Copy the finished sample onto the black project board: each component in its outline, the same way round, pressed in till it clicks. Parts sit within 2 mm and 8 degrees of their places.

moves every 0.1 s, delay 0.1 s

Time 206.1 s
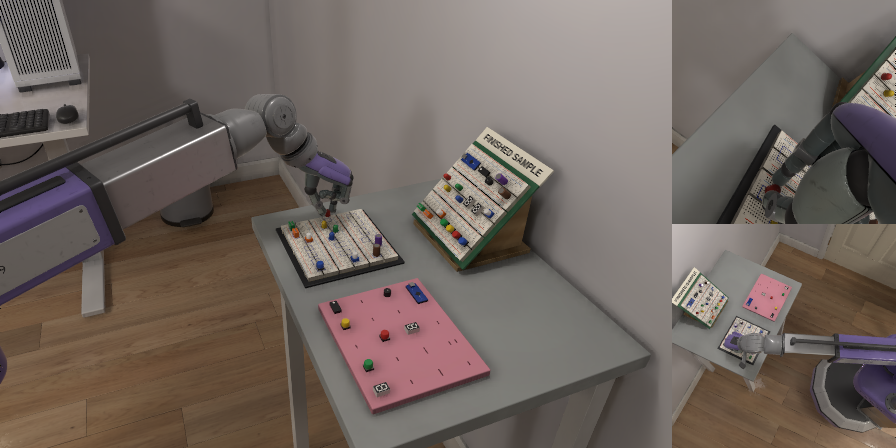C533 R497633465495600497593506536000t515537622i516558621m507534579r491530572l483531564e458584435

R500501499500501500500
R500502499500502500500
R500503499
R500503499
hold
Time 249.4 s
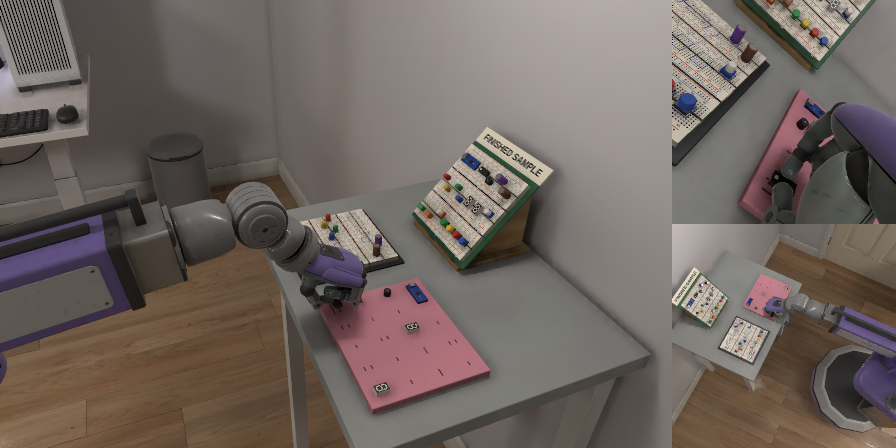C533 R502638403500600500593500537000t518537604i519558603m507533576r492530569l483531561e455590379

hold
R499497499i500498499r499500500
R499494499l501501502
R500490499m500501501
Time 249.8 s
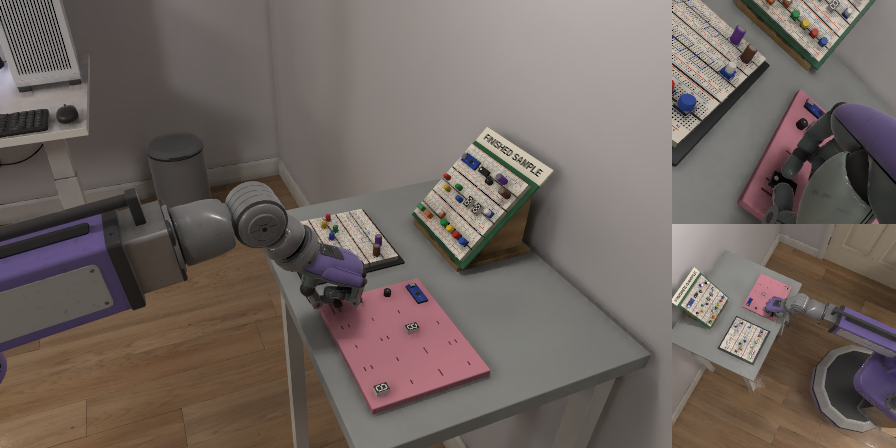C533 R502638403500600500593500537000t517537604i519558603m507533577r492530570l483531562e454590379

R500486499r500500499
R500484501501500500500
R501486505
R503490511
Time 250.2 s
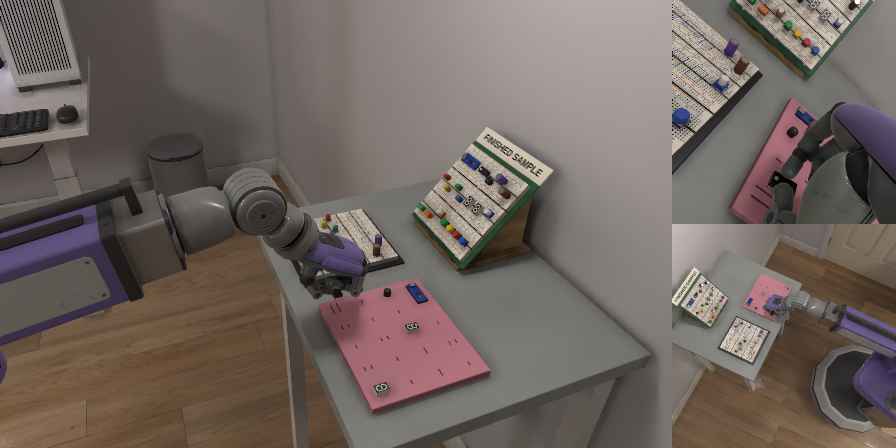C533 R502633404500600501593500537000t517537604i519558603m507534578r492530570l483531562e455586379

R504493517501501500500
R506495523
R507496530502500500500
R510498538502500500500
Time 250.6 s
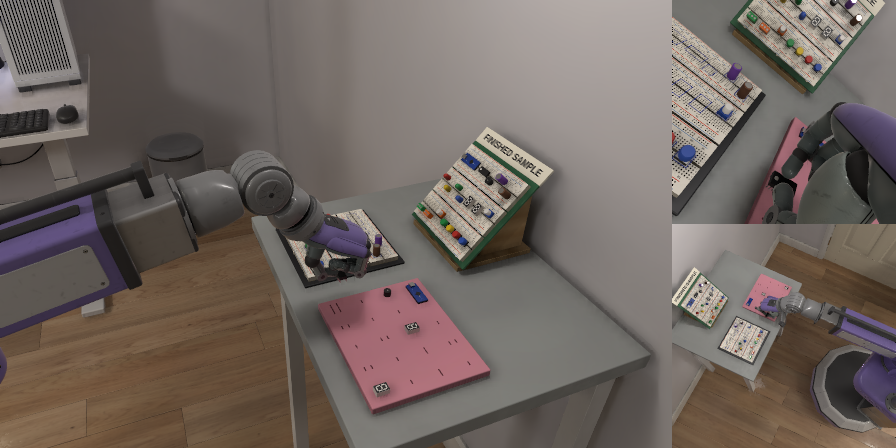C533 R504630412500600501593500536000t517537604i519558603m507534578r492530570l483531562e457584385

R511498545503500500500
R513499549503500500500
R513499550503500500500
R512499549503501499500
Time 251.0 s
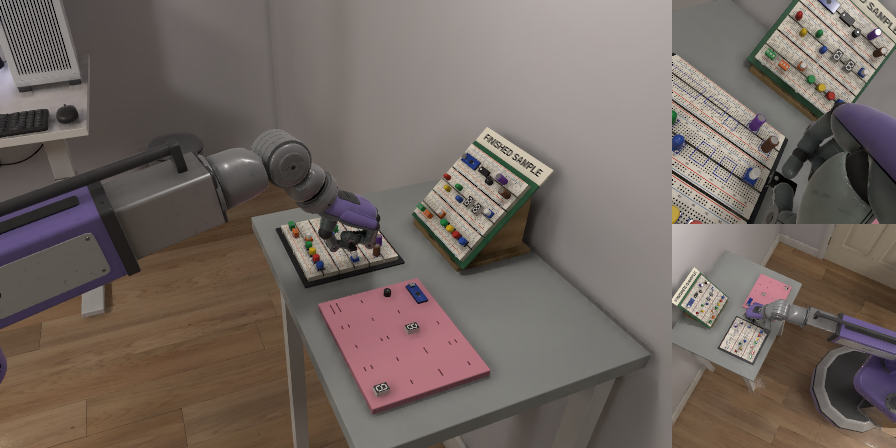C533 R508630431499600504593499536000t517537604i519558603m507534578r492530570l483531562e462583399

R510499544503501499500
R509500537503500500500
R507502530503500500500
R506503522
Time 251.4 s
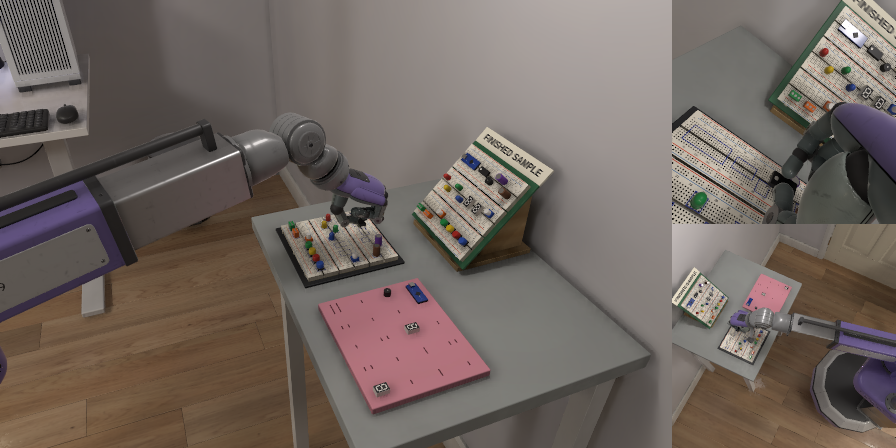C533 R513631448499600508593498536000t517537604i519558603m507534578r492530570l483531562e468584415

R503505516
R502508510
R501513504501500500500
R500513500
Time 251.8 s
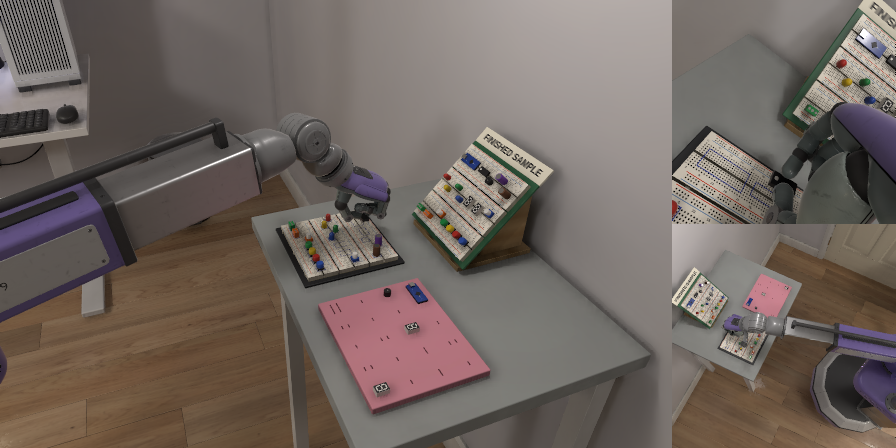C533 R514634455499600509594497535000t517537604i519558603m507534578r492530570l483531562e470586421

R500510499
R499505499
R499502499
hold
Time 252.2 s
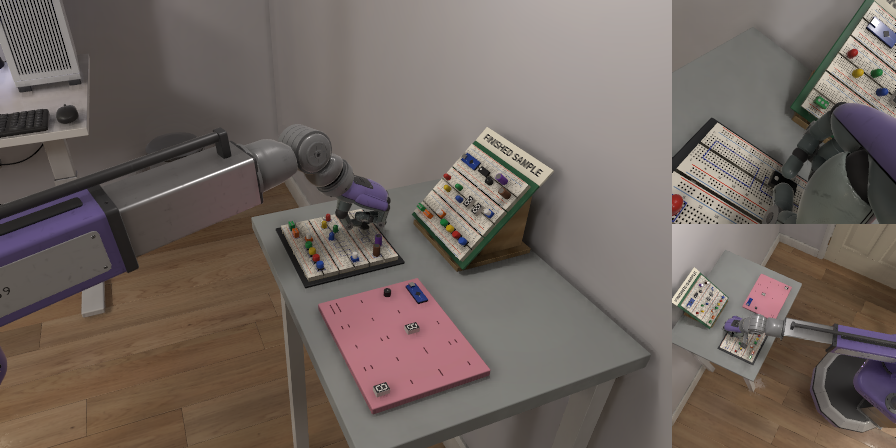C533 R514638455499600509594497535000t517537604i519558603m507534578r492530570l483531562e470590421

R500499499
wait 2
R499501499500501500500
R499503499500502500500
R499504499
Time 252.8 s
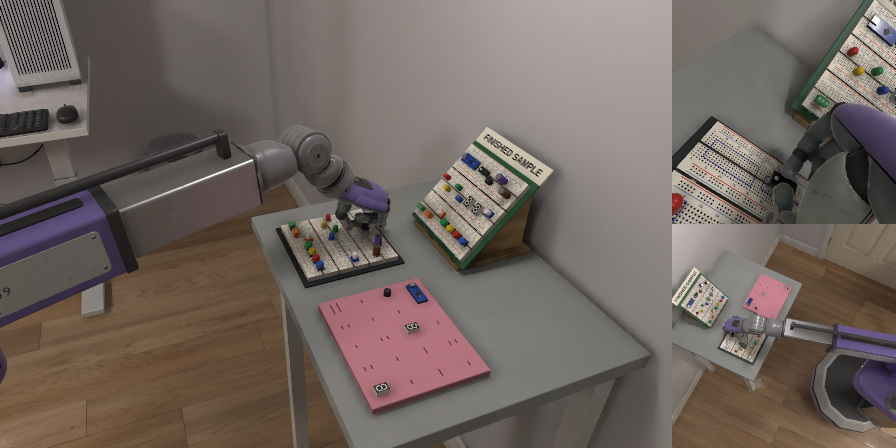C533 R514638455499600509594497534000t517537604i519558603m507534578r492530570l483531562e470590421

R500502499
R500501499
hold
hold
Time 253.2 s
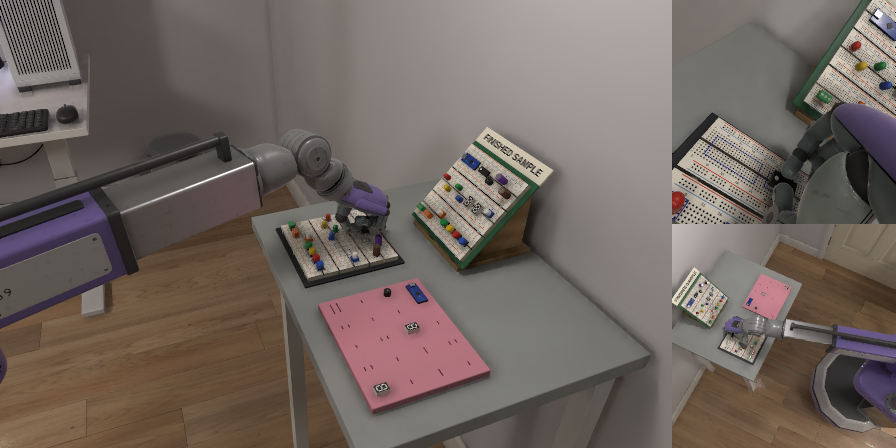C533 R514640455499600509594498534000t517537604i519558603m507534578r492530570l483531562e470592421

hold
R499500499t501503497i501496499
R499501499t501505496i501494498m500499497r500499496l501500498
R499502499m500499496l501500497
R500503500t500506496i501493496m500499496r500499496l501500497
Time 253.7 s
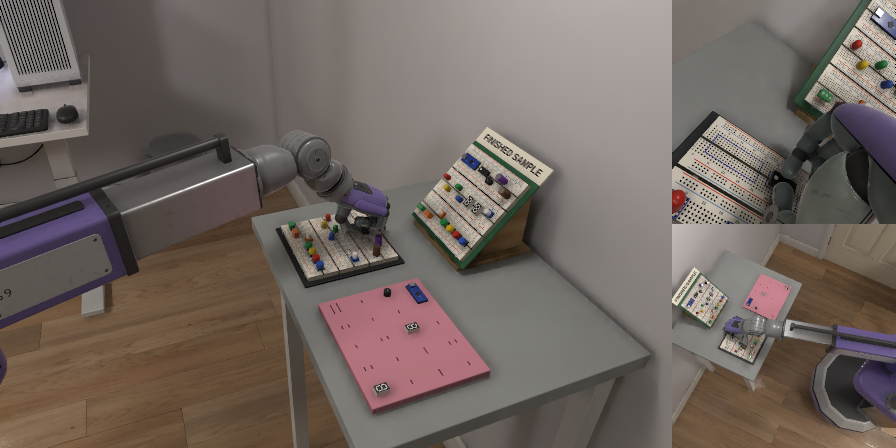C533 R514640454499600509594497534000t518537604i519558604m507533576r492530569l483531561e470592421

Rm500499496r500500496l500500498
Ri501493497m500500496r500500496l500500498
Rm500500497r500500496
hold
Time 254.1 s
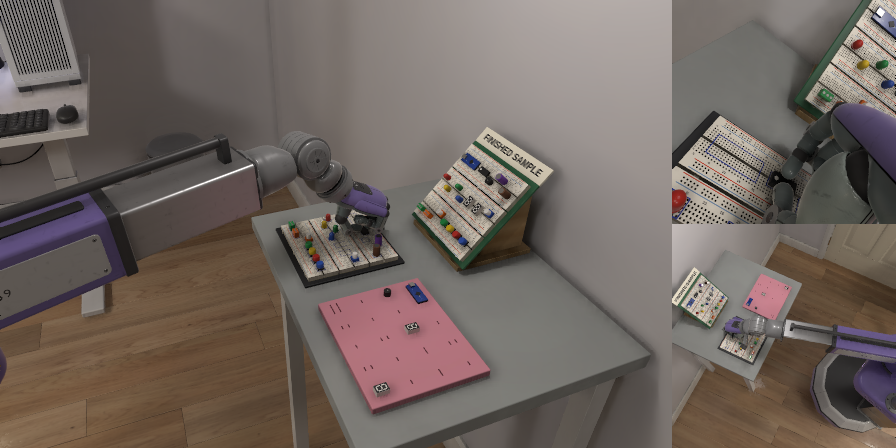C533 R514640455500600509594497534000t518537604i519558604m507533571r492529565l482531557e470592421

hold
R499500499t500503498i500497498r500500499
R499498499t501500500i500500499r500500501
Rt500499500i500501500
R500497499
Rt500498500i500501501
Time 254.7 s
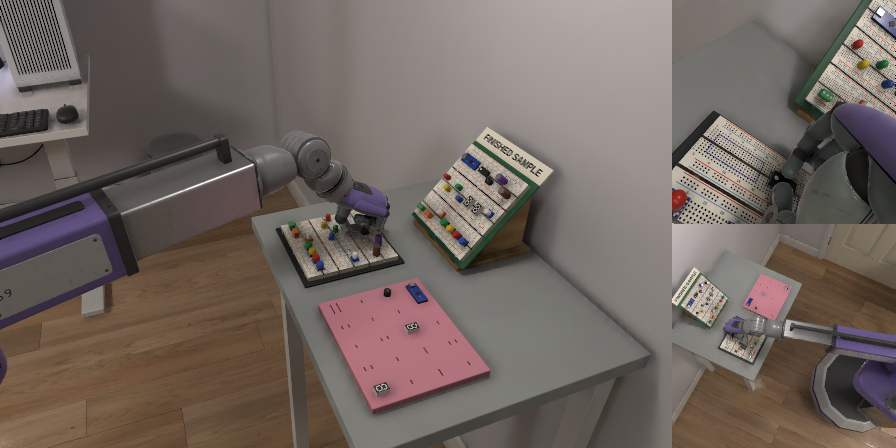C533 R514640455499600509594498534000t518537604i519558603m507533570r492529565l482531557e469592421

R500497499t500496500i499504501m500500505r500500503l500500505
R499492499t500494500i499507501m500501505r499501507
R499484498m499502511r499501505l500501509
R500478493m499502507r500500503l500501505
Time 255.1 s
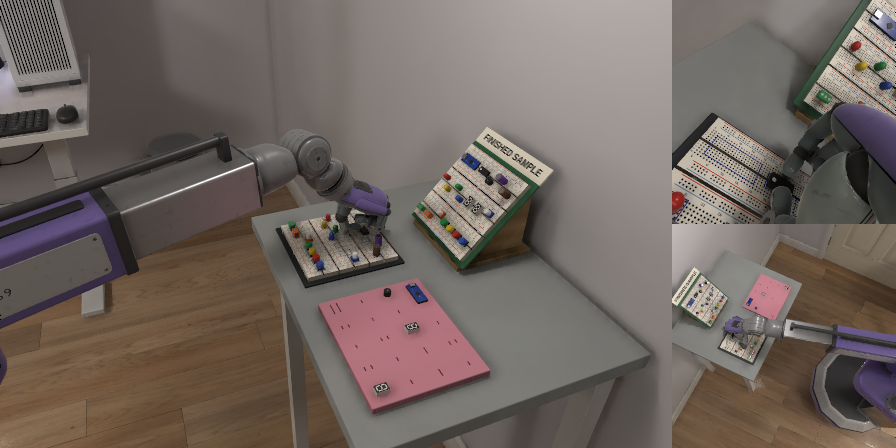C533 R514639455499600509594497534000t518533604i518562605m507533574r492529569l482531560e470591421

R502476484499500500500m499502506r500501503l500502504
R505481469498500500500m500501503r500501503l500501502
R507489455497499500500m500501503r500501503l500501502
R508495448497499500500i500499500m500501503r500501503l500501502
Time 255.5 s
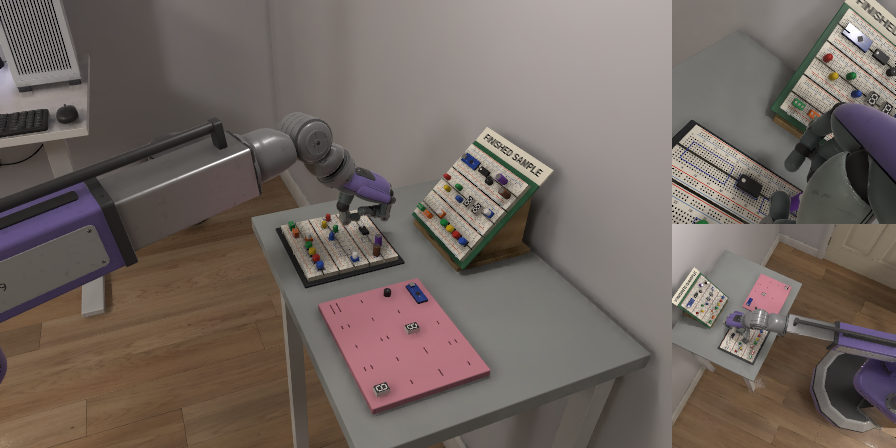C533 R515631448499600508594498534005t518530604i518566605m506535582r492530574l482532566e470584416

R509498445497499500500m500501503r500501503l500500504
R509499445497499500500
R508500448497499499500m500501502
R507504455497499499500
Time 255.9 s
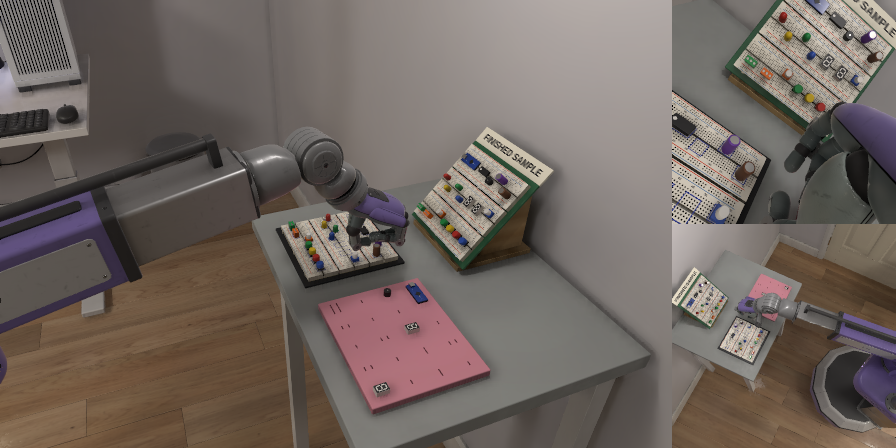C533 R519630427499600504594499535005t518530604i518565605m506536585r492531578l482532570e473583399

R506509463497499500500
R504514476
R502516487498500500500
R500515495
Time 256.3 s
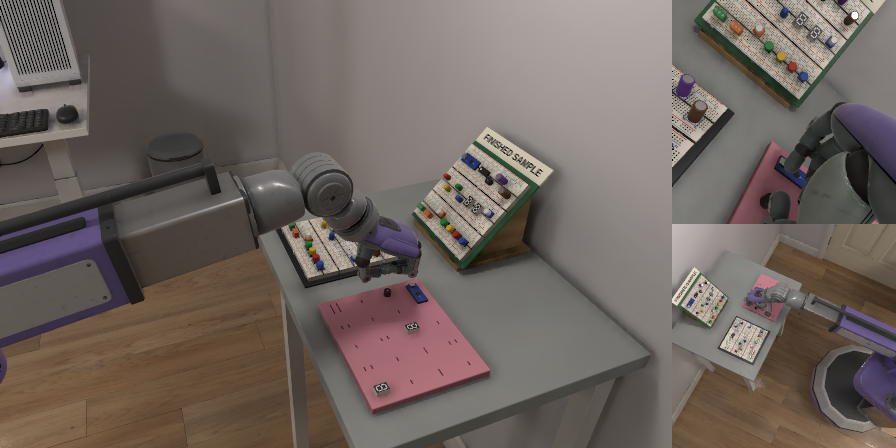C533 R522633412500600501593500537006t518530604i518565605m506537587r492532578l482532570e475586387

R499510498
hold
hold
hold
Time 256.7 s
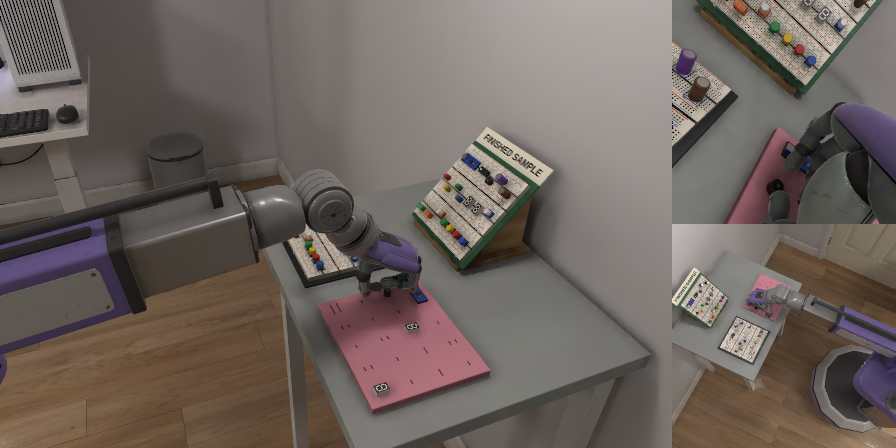C533 R522638411500600500593500536006t518530604i518565605m506537587r492532578l482532570e475589387

R500501500
R500503500
R500504499
R499503499
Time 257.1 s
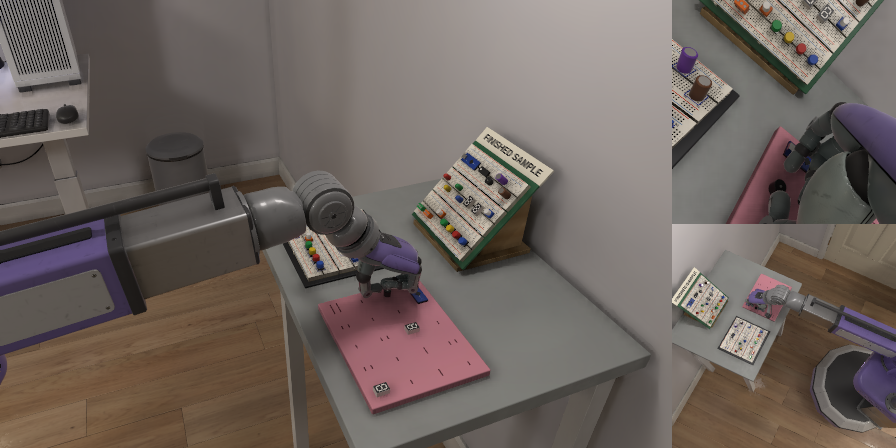C533 R522639411500600500593500536006t518530604i518565605m506537587r492532578l482532570e475590387

R499502499
R499501499
hold
Rt500501501i500498500
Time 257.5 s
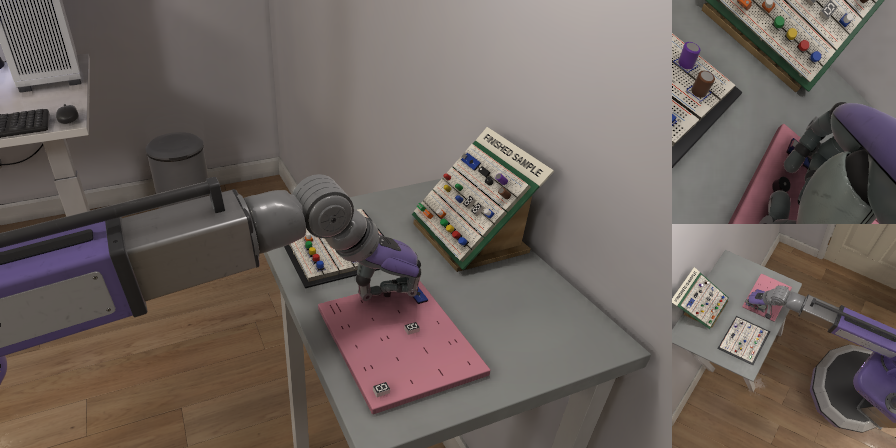C533 R522640411500600500593500536006t518530604i518565605m506537587r492532578l482532570e475591387

Rt500505500i501495499
hold
Ri501495499
Rt500502500i500495499
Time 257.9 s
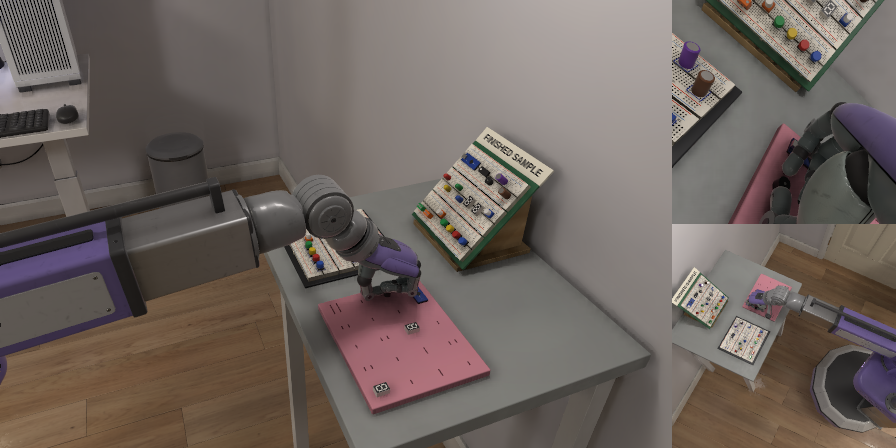C533 R522640411500600500593500536000t518534604i519561604m506537587r492532578l482532570e475591387

Rt500502500i500496499
Ri501496499
Rt500500499i500499499
Rt500502498i500497498m500499497r500499497l501500498
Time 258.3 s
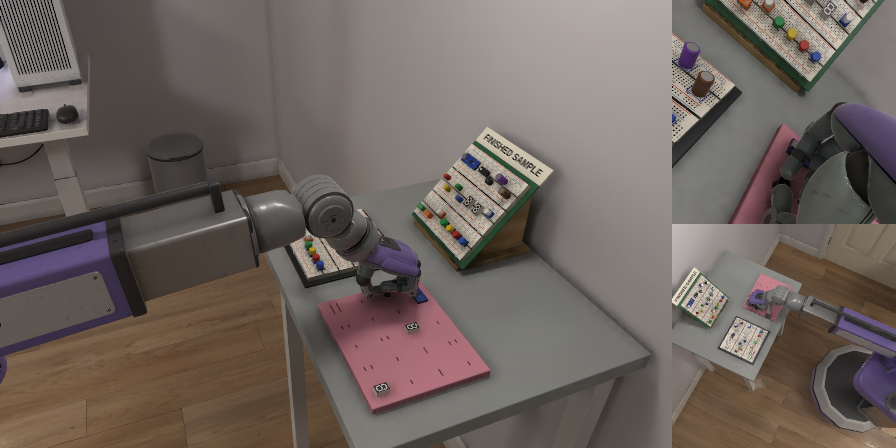C533 R522640411500600500593500536000t518536604i519556603m506537587r492532578l482532570e475591387

Rm500498496r500499496l501499496
Rt501504498i501496498m500498496r500499496
Rt500504498m500498496r500499496l501499496
Rt500502499i501497499m500498496r500499496l501500496
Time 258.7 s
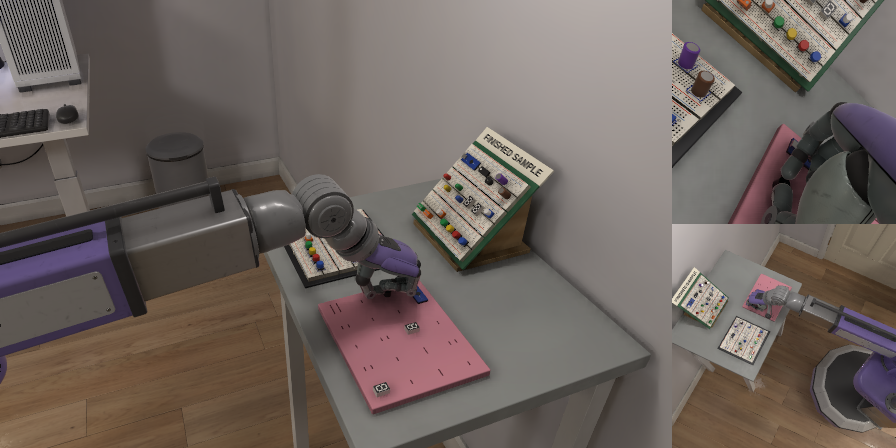C533 R522640411500600500593500536000t518536604i519557603m506535583r492531574l482531566e475591387

Rm500499496r500499496
Rt500502498i501496498m500499496r500499496l501500497
Rt500503497i501495497m500499496r500499496l501500497
Ri500495497m500499496r500499496l501500497
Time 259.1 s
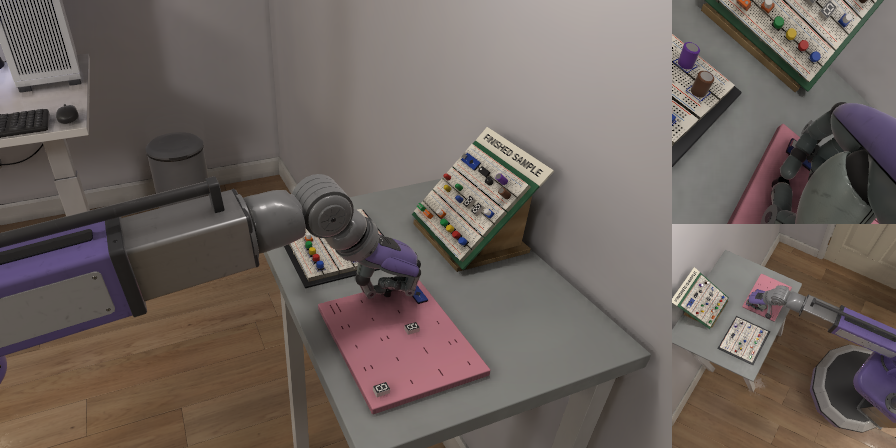C533 R522640411500600500593500536000t518537604i520557604m506533578r492529570l483531562e475591387

Rt500503498m500499496r500500496
R500498500i500496498
R500496499t500502498m500500498
R500494499t500501498i501497498m500501500l501500501
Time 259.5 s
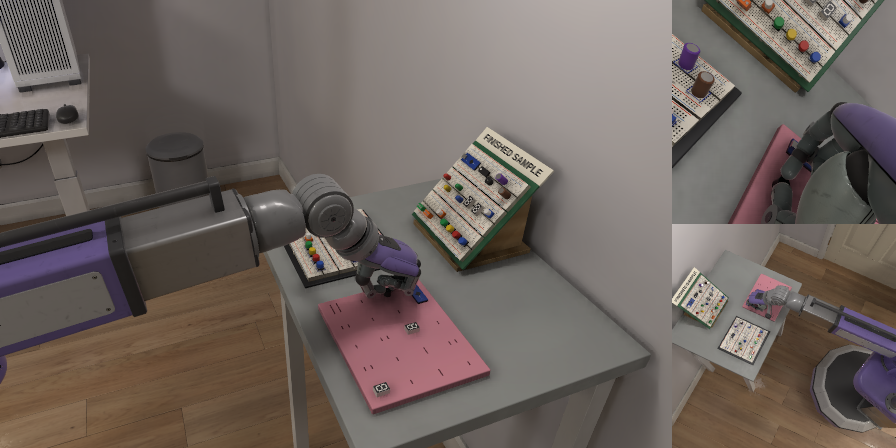C533 R522640411500600500593500536000t518537604i519557604m507532573r492529566l483531559e475591387

R499492499m500501503r499500501l501500503
R499493499t499501499m500501504l500500504
R499495499i500497499r499501502
Rm500500502
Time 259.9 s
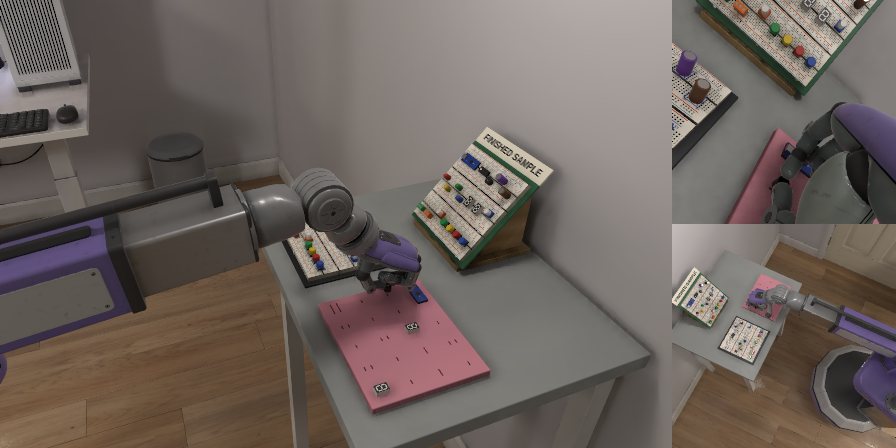C533 R522638411500600500593500536000t518537604i520557603m507533576r492529569l483531561e475589387

hold
hold
R500496499
R500493499
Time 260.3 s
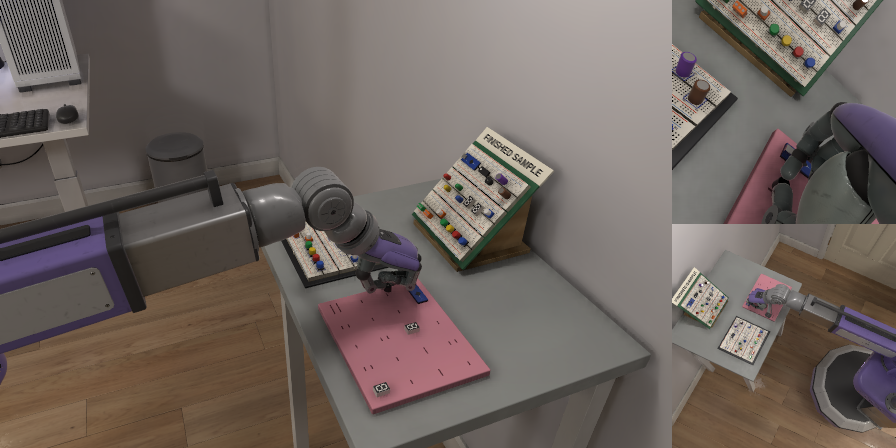C533 R522637411500600500593500536000t518537604i519557604m507533577r492530570l482531562e475589387

R500488499
R499484500
R498484502
R498487506
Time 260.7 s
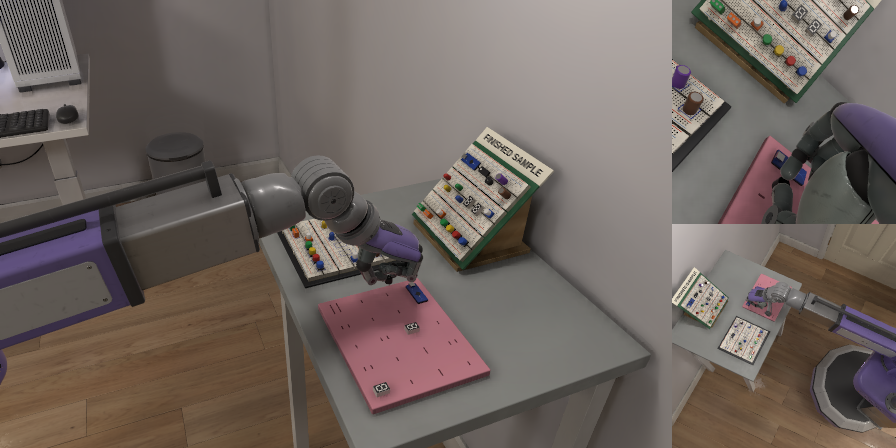C533 R522633411500600500593500536000t518537604i519557604m507533577r492530570l482531562e475586387

R497491513
R496493519
R495496525
R494497531501500500500
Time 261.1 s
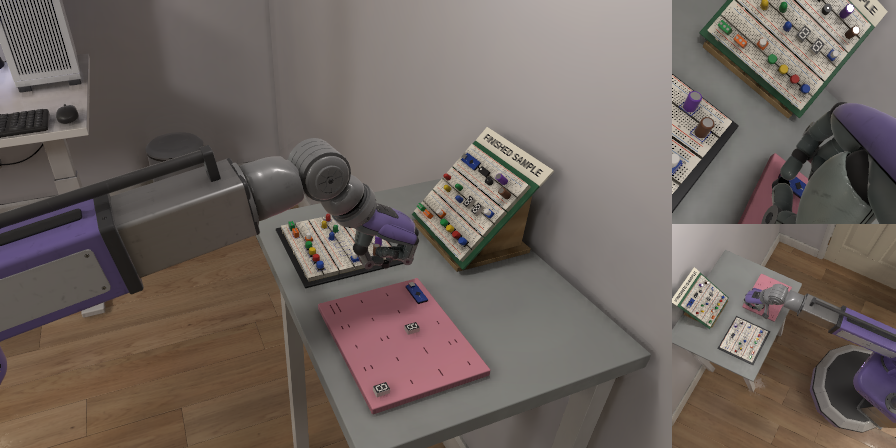C533 R521629417500600500593500536000t518537604i519557604m507533577r492530570l482531562e474582392

R492498537
R491498541
R491499541
R492500537
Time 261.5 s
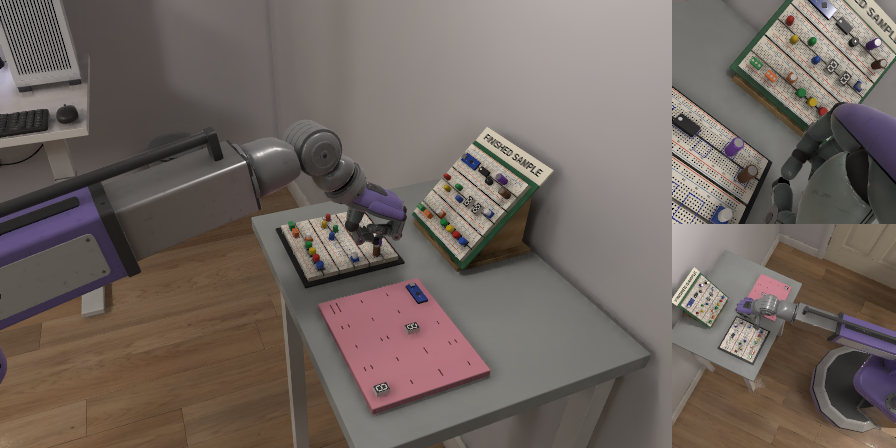C533 R518629433500600500593500536000t518537604i519557604m507533577r492530570l482531562e472582404

R494501531
R495502525
R496505519
R497507512
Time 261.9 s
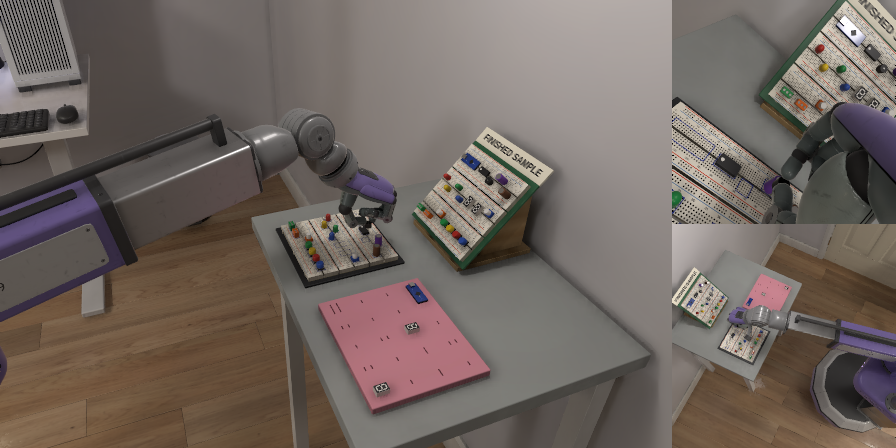C533 R515630445500600500593500536000t518537604i519557604m507533577r492530570l482531562e471582416

R498510506
R499513502
R499512500
R499508499
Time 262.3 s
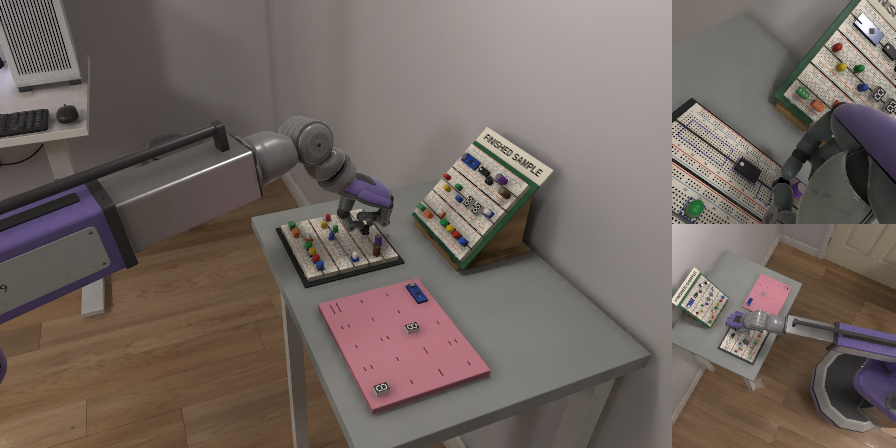C533 R515635448500600500593500536000t518537604i519557604m507533577r492530570l482531562e470586419

R499503499
hold
hold
hold
R500500499500504500500
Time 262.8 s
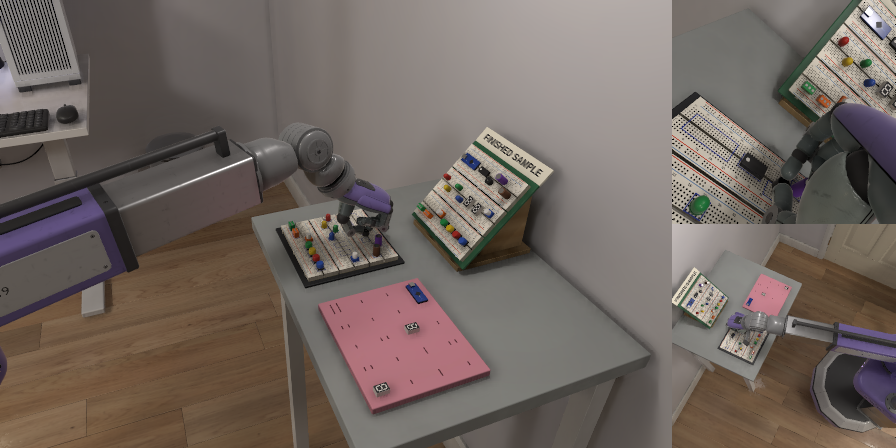C533 R515637448500600500593500536000t518537604i519557604m507533577r492530570l482531562e470588419

R500502499500507500500
R500504499
R499503499
R499502499
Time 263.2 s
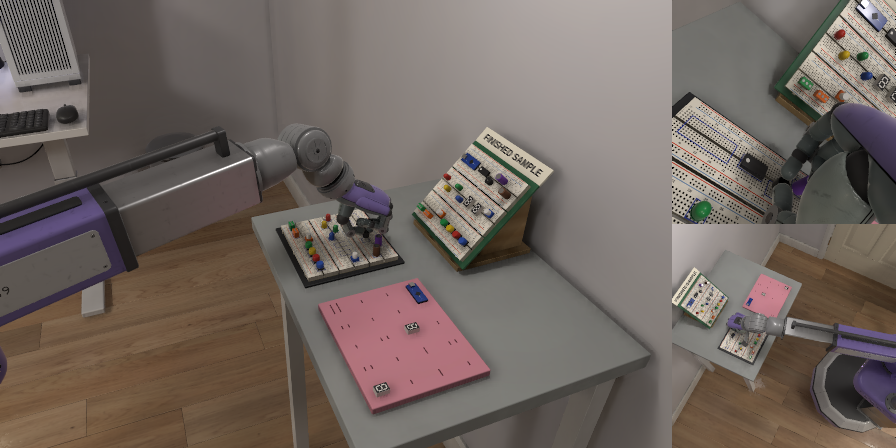C533 R515638448500600500595500531000t518537604i519557604m507533577r492530570l482531562e470589420

R499501499
hold
hold
R500500499
R500501499l501500501
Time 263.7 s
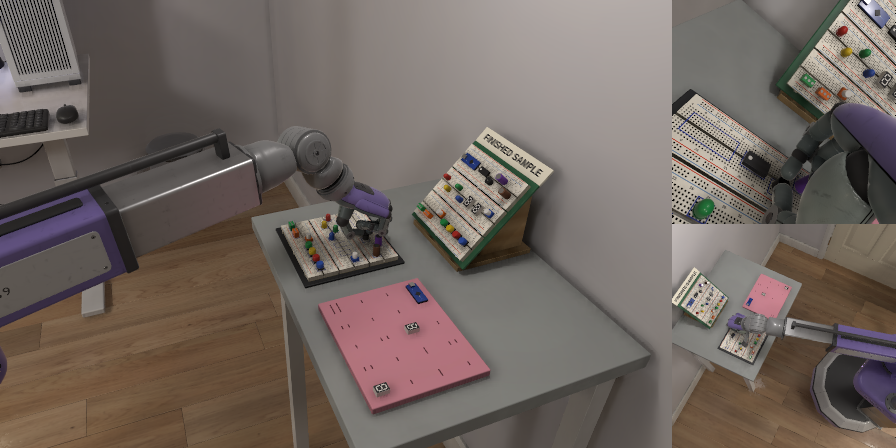C533 R515639448500600500595500531000t518537604i519557604m507533577r492530570l482531562e470590420

R500502499t501502498
R500502499
Ri501496498m500500499r500500498l501500500
Rt500503498m500500498r500500497l501500499
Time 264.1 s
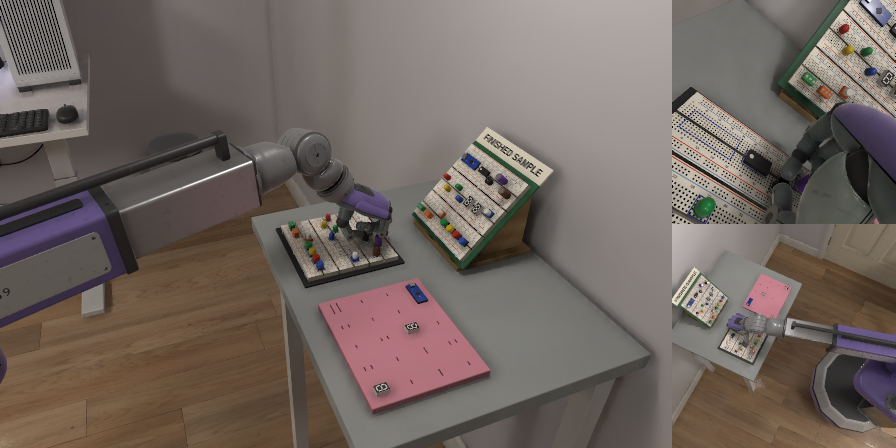C533 R515639448500600500595500531000t518537604i519557604m507533577r492530570l482531562e470590420

Rt500504497i501495497m500500497r500499496l501500498
Rm500500496r500499496l501500497
Rt500505496i501494497m500499496r500500496
Rt500503498i500497498m500500499r500500499l501500500
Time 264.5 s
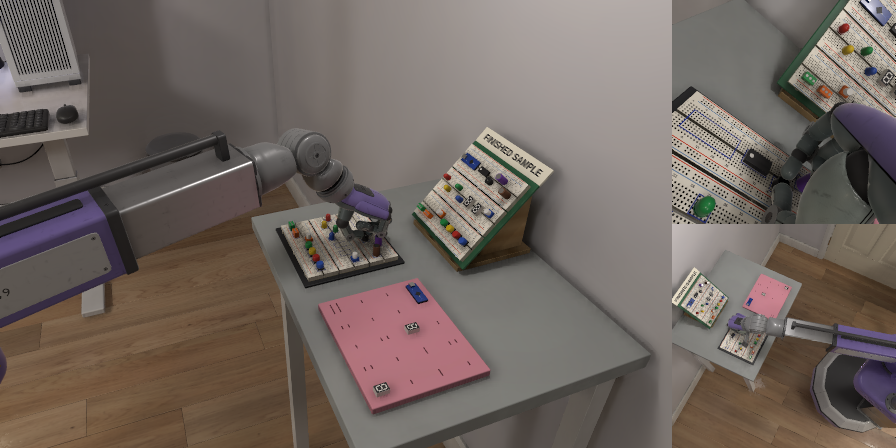C533 R515640448500600500595500531000t518537604i519557604m507533574r492529567l483531560e470591420

R500499500t501500500i501500500m500500502r500500502l500500502
Rt500499500i500501500
Rm500500502
Rt500498500i499502501
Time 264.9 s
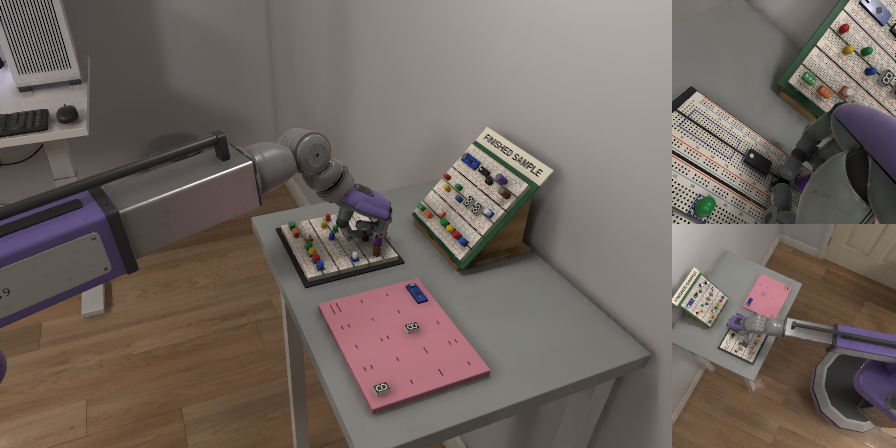C533 R515639448500600500595500531000t518536604i520557604m507533574r492529568l482531560e470590420

R500498499t500498500
R500494499t500494501i499505501m500500501l500500501
R499488499t500494501i499507501m500501503r500500503l500500502
R501482495t500497500r499501506
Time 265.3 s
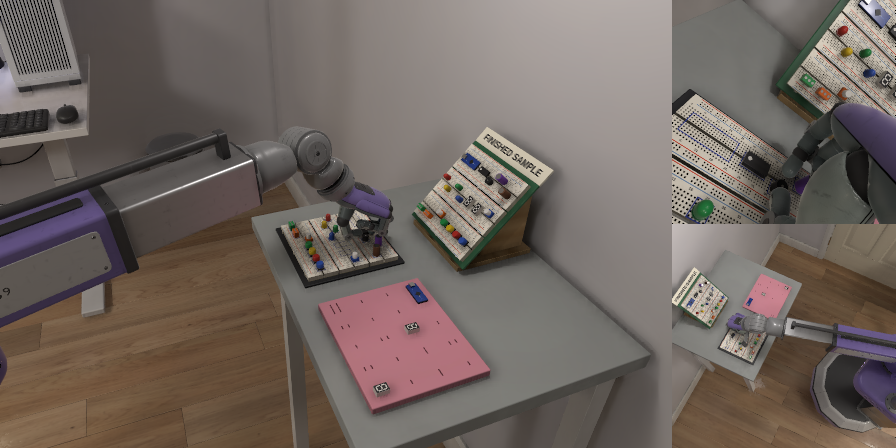C533 R515638448500600500595500531000t518532605i518561605m507533576r492529569l482531561e470590420

R504477490t500500499m500501503r499502506l501500506
R509478479500499500500t500499499i500502500m500501503r499502506l500502508
R515486467500498500500t500497499i500503500m500501503r500501504
R520493457500498500500m500501503l500501503
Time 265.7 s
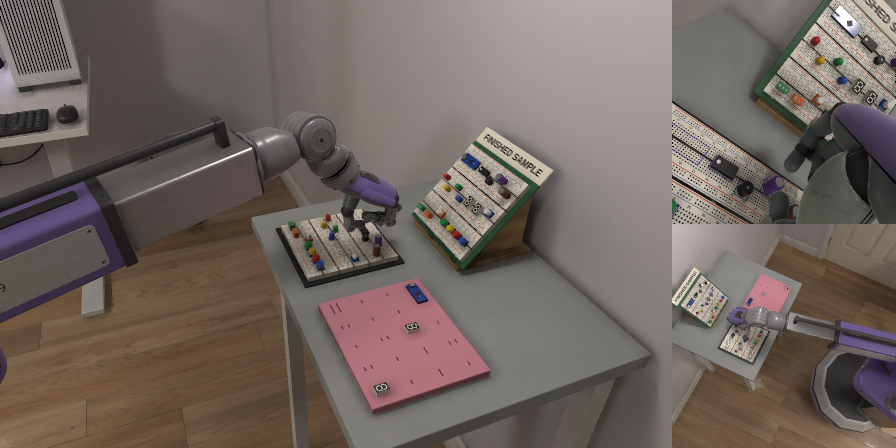C533 R518631443500600500595500531006t518529604i518566605m507534580r491531577l482531568e471584417

R523497453500498500500m500501503l500500502
R523499453500498500500m499502506
R522499453500498500500
R519502458m500501503
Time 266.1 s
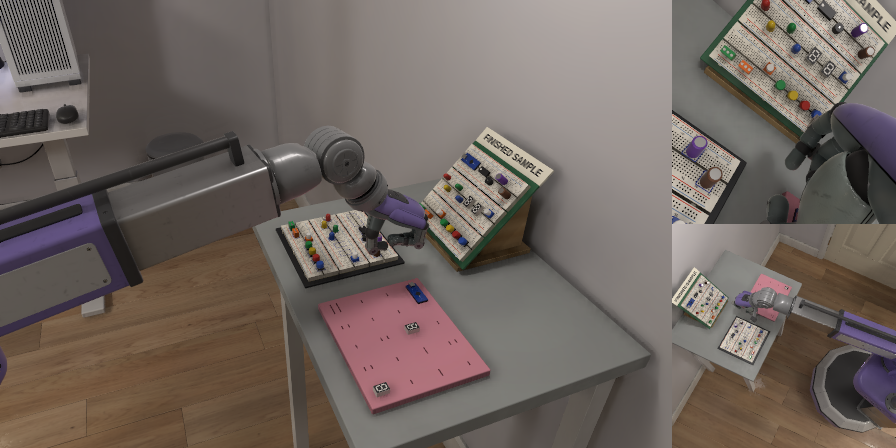C533 R527630424500600500594500534010t518527604i518568605m506536585r491531578l482532570e479582401

R517507464500499499500l500501501
R512513475
R506517486500499500500
R502516494
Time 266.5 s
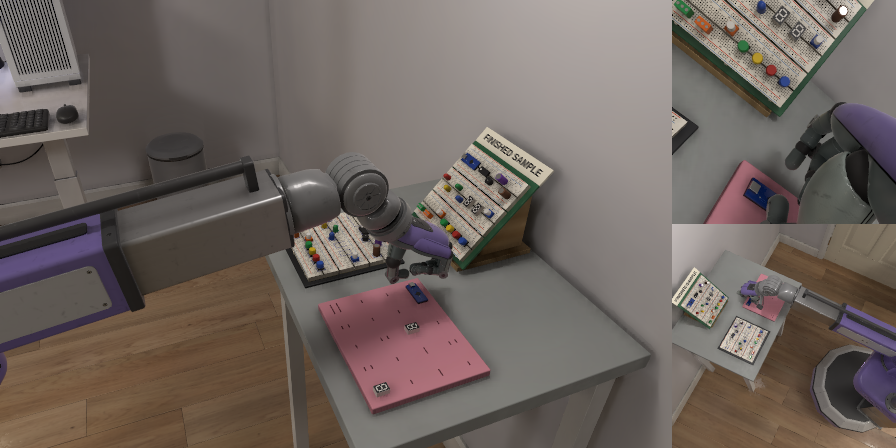C533 R534634412500600501593500536010t518527604i518568605m507536586r491531578l482532570e485585389

R500512498
R499506499
hold
hold
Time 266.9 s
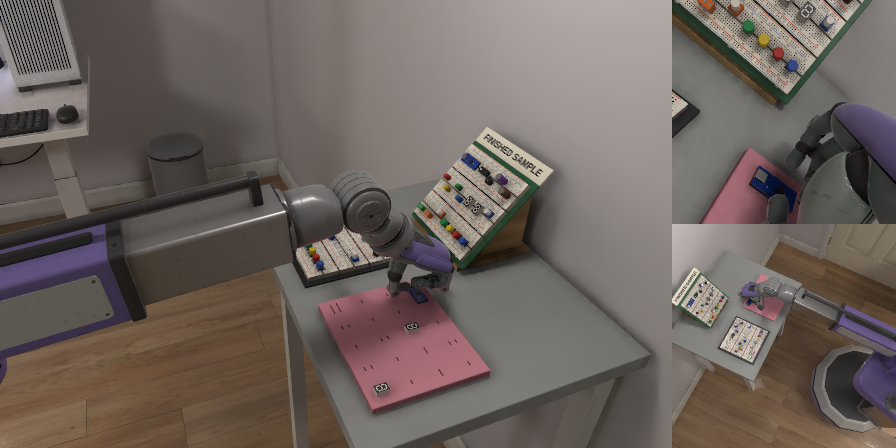C533 R534639411500600500593500536010t518527604i518568605m507536586r491531578l482532570e486589388

hold
R499501500
R499504500
R499506500
R499505499
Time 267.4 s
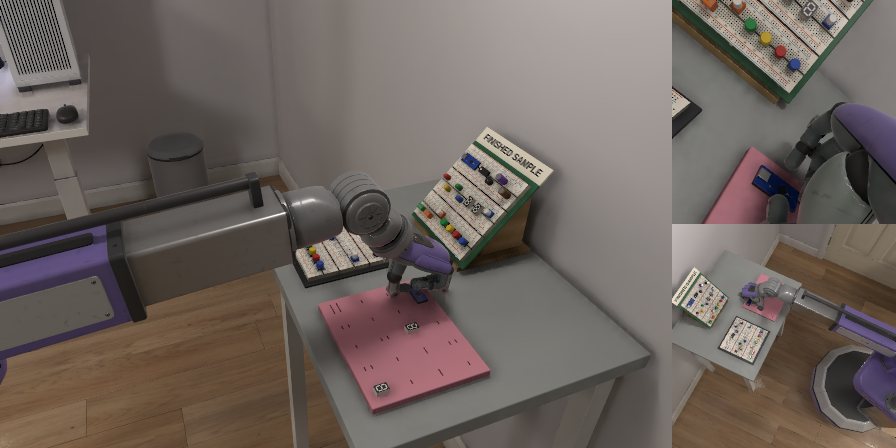C533 R534640411500600500593500536010t518527604i518568605m507536586r491531578l482532570e486590388

R499503499
R500501499
Ri499500500
R499500499t500503500i500497500
